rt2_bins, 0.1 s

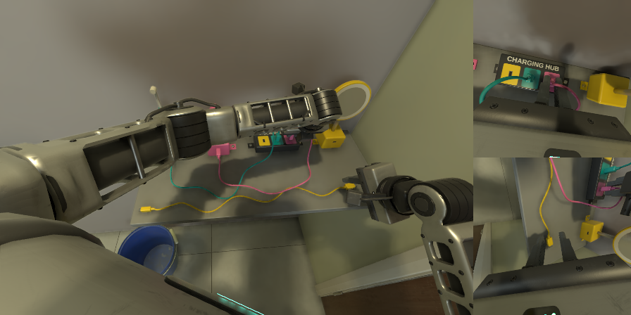R 441 -153 72, 51 27 -82, 62 54 57, 28. L 587 19 62, 46 21 -86, 42 -91 0, 10. Base. Camera 107 26 513, 57 21 -79, 35 -94 0

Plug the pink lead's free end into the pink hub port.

0 128 128 128 128 128 128 190 128 128 126 128 128 128 255 128 128 128
